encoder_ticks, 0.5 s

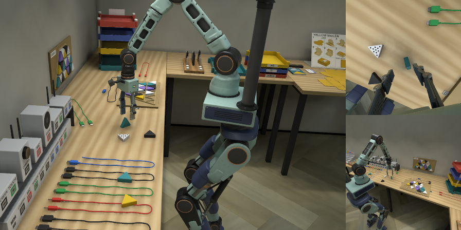R joints 9 39 18 114 -23 31 -31, 471 51 81, -1 0 -100, 84 -55 0, 64. Torso joints 361. Base. Camera -25 1461 788, 17 -89 -43, -97 -22 7
2146,2492,2258,3340,1791,2404,1693,64,361,0,0,2048

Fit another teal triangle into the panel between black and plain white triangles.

2135,2518,2243,3345,1771,2366,1694,64,361,0,0,2048
